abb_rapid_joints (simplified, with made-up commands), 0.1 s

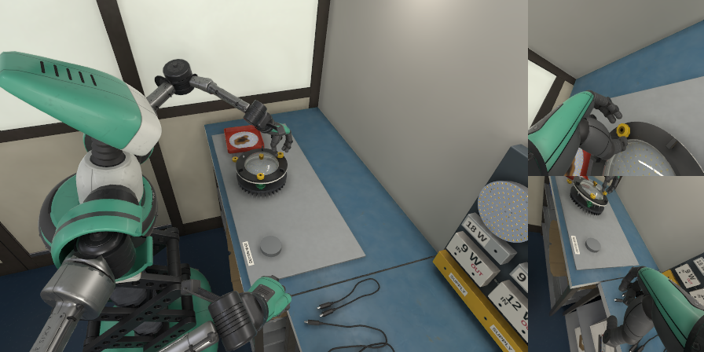R joints 101 116 -74 126 120 -69 -36, 363 -380 956, 1 0 -100, 71 70 1, 30, tips 16 16 107, 16 78 107, 6 43 74, -10 40 66, -21 39 60. L joints 126 47 -111 106 66 -79 88, 592 197 914, 0 0 -100, -90 -44 0, 31, tips 14 -24 124, 24 -70 125, 7 -70 125, -10 -41 65, -22 -40 59. Torso joints 165. Base. Camera 295 -664 1605, 19 72 -67, 96 -27 -1
T_ROB_R: MoveAbsJ [100.6,115.7,-74.0,125.6,119.9,-69.0,-35.9], v10, fine, tool0;
T_ROB_R: g_MoveTo 29.5;
T_ROB_R: Set_thumb [15.5,16.1,107.1];
T_ROB_R: Set_index [15.9,78.1,107.4];
T_ROB_R: Set_middle [6.3,43.2,73.7];
T_ROB_R: Set_ring [-9.8,40.4,66.0];
T_ROB_R: Set_little [-21.5,39.1,59.6];
T_ROB_L: MoveAbsJ [125.7,46.8,-111.1,105.9,66.1,-78.7,88.2], v10, fine, tool0;
T_ROB_L: g_MoveTo 31.0;
T_ROB_L: Set_thumb [14.5,-24.1,124.2];
T_ROB_L: Set_index [23.6,-70.2,125.4];
T_ROB_L: Set_middle [6.6,-70.1,125.4];
T_ROB_L: Set_ring [-9.9,-40.7,65.5];
T_ROB_L: Set_little [-21.6,-39.5,59.4];
Set_torso [164.8];
Set_base [0.0,0.0,0.0];

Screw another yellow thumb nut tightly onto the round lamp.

T_ROB_R: MoveAbsJ [100.2,115.6,-74.8,125.5,119.6,-68.4,-36.2], v40, fine, tool0;
T_ROB_R: g_MoveTo 29.8;
T_ROB_R: Set_thumb [15.6,15.2,108.0];
T_ROB_R: Set_index [15.7,78.6,107.6];
T_ROB_R: Set_middle [6.3,43.2,73.8];
T_ROB_R: Set_little [-21.3,39.1,59.7];
T_ROB_L: MoveAbsJ [123.8,35.1,-111.4,94.9,72.3,-95.3,113.5], v500, fine, tool0;
T_ROB_L: g_MoveTo 31.1;
T_ROB_L: Set_thumb [14.7,-23.7,124.3];
T_ROB_L: Set_index [23.5,-70.1,125.4];
T_ROB_L: Set_middle [6.6,-70.2,125.4];
T_ROB_L: Set_ring [-9.9,-40.7,65.4];
T_ROB_L: Set_little [-21.1,-39.6,58.9];
Set_torso [168.1];
Set_base [-0.1,0.1,0.0];
